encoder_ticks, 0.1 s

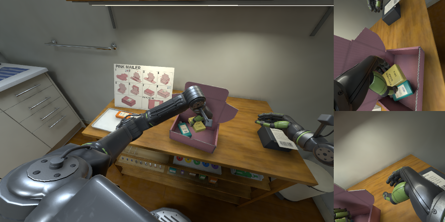R joints 51 47 -52 92 69 -28 69, 623 -142 983, 21 88 -43, 97 -24 0, 26, tips 15 26 125, 21 67 125, 4 67 125, -13 68 122, -28 70 109. L joints 51 23 -44 102 39 -94 5, 523 104 914, 3 26 -96, -76 63 15, 52, tips 15 -12 125, 21 -78 125, 4 -79 125, -13 -78 121, -28 -75 109. Torso joints 399. Base. Head 30 43. Camera 96 40 1374, 63 37 -68, 50 -86 0
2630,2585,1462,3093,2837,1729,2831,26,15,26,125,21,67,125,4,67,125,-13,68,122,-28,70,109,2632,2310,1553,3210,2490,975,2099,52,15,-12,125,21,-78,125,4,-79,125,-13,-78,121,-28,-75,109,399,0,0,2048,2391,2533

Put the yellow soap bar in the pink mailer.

2629,2586,1462,3094,2837,1729,2832,26,15,26,124,21,67,125,4,68,125,-13,68,122,-28,69,109,2647,2272,1535,3166,2483,998,2080,37,14,-28,123,21,-69,124,4,-75,125,-12,-74,121,-27,-75,109,399,0,0,2048,2390,2534
